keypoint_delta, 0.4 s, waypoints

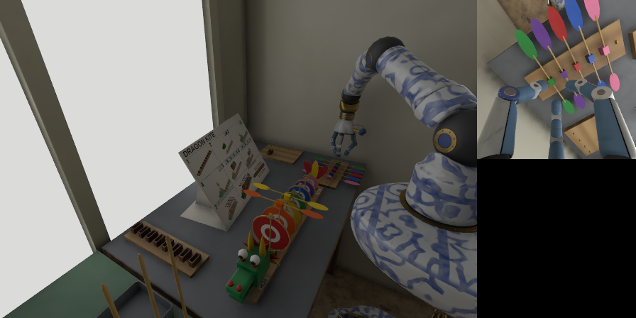R 437 508 1006, -7 99 -11, -100 -6 7, 34, tips 0 -25 147, 22 13 146, -22 12 147. Base. Camera 592, -2 46 89, 100 4 0

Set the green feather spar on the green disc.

R509529514496499500505500500t500501499i500500500m500500500
